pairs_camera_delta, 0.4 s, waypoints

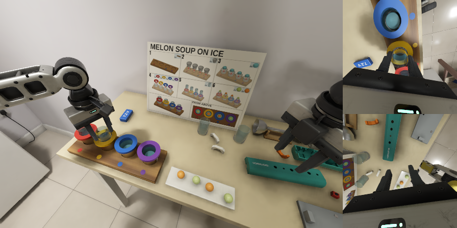R 270 95 306, 0 74 67, 25 65 -72, 46. L -230 61 456, 1 74 67, -70 48 -53, 41. Base. Head 10 42. Camera 439, 0 -74 -67

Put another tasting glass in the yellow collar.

R: position x=+0 y=+0 z=+0 | L: position x=+0 y=+0 z=+0 grip=+13 | base forward=+0 left=+0 turn_left=+0.0
